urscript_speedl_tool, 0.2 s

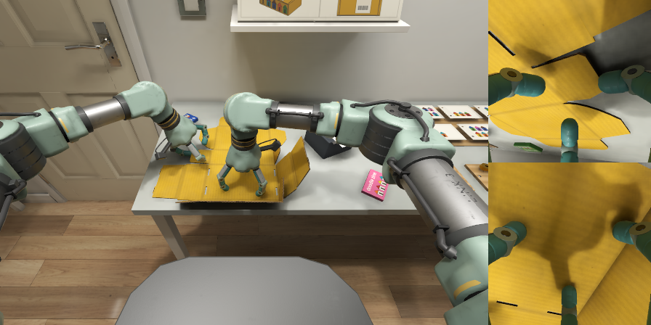R 0 513 400, 0 100 -2, -18 -2 -98, 90, tips 0 -53 146, 46 27 147, -46 26 147. L -142 508 518, 36 92 17, -93 35 7, 52, tips 0 37 135, 28 -16 134, -28 -16 134. Base. Head 0 47. Camera 530, 0 73 68, 100 0 0

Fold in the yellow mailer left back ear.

speedl(in_tool([-0.001, -0.006, 0.004, 0.00, 0.00, 0.00]), a=5) # right
rq_move(93) # right
set_thumb([0.000, 0.000, 0.000]) # right
set_index([0.000, 0.000, 0.000]) # right
set_middle([0.000, 0.000, 0.000]) # right
speedl(in_tool([-0.005, 0.002, 0.005, 0.00, 0.00, 0.00]), a=5) # left
rq_move(171) # left
set_thumb([0.000, -0.006, -0.006]) # left
set_index([0.000, 0.000, 0.000]) # left
set_middle([0.000, 0.000, 0.000]) # left
set_base([0.000, 0.000, 0.00])
set_head([0.00, 0.00])
